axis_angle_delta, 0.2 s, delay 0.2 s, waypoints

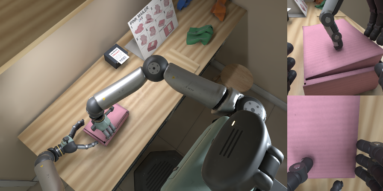R 506 92 930, -16 10 -98, -98 -14 14, 63, tips 0 -43 145, 23 39 147, 0 38 147, -23 37 147. L 563 157 914, -18 -96 -21, -98 18 -1, 120, tips 0 70 145, 23 -68 147, 0 -68 147, -23 -68 147. Base. Camera 215 185 1999, 23 -33 -91, -75 -66 5

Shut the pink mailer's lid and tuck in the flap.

right position: -0.1 0.1 -1.0; rotation: -0.42 0.90 0.06 8.1; gripper: 6.0; thumb: 0.0 0.3 0.0; index: 0.0 -0.1 -0.1; middle: 0.0 0.0 0.0; ring: 0.0 0.1 0.0
left position: 0.1 0.0 -0.1; rotation: -0.15 -0.01 0.99 0.5; gripper: 11.9; thumb: 0.0 0.0 -0.1; index: 0.0 0.0 0.0; middle: 0.0 0.0 0.0; ring: 0.0 0.0 0.0
base: 0.0 0.0 0.0
